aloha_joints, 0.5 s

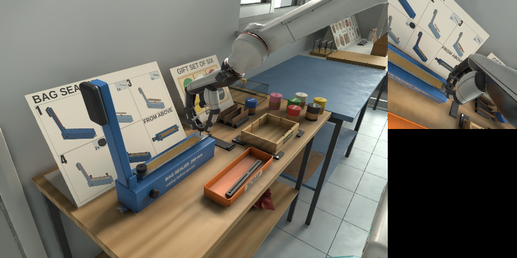R joints -10 15 108 -22 25 16, 685 106 818, 0 0 -100, 100 0 0, 18, tips 21 42 177, 34 82 178, 8 81 177, -14 61 80, -31 60 72. Torso joints 346. Camera 230 710 1222, 55 -68 -49, -77 -63 2
[-0.170, 0.264, 1.876, -0.386, 0.430, 0.282, 0.13, 0.021, 0.042, 0.177, 0.034, 0.082, 0.178, 0.008, 0.081, 0.177, -0.014, 0.061, 0.080, -0.031, 0.060, 0.072, 0.346]

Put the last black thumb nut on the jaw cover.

[-0.170, 0.268, 1.874, -0.390, 0.428, 0.288, 0.02, 0.022, 0.054, 0.174, 0.032, 0.074, 0.176, 0.008, 0.078, 0.175, -0.014, 0.061, 0.080, -0.031, 0.060, 0.072, 0.346]
